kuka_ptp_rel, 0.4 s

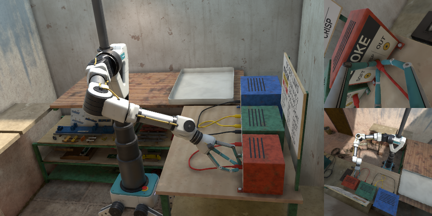R joints 98 71 -120 90 -121 20 41, 695 -431 58, 77 5 -64, -63 -4 -77, 19, tips 0 -11 196, 15 10 199, -16 9 199. Torso joints 390. Base. Camera 723 -1508 867, -26 86 -43, 96 24 -11

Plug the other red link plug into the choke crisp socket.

PTP_REL {A1 5.99, A2 3.56, A3 -1.43, A4 4.18, A5 9.16, A6 7.78, A7 -8.79}
GRIP(39.0)
SET_thumb({thumb_x 0.0, thumb_y -14.8, thumb_z 3.0})
SET_index({index_x 9.9, index_y 4.5, index_z 0.7})
SET_middle({middle_x -9.0, middle_y 5.8, middle_z 0.7})
SET_base({forward 0.0, left 0.1, turn_left -0.04})
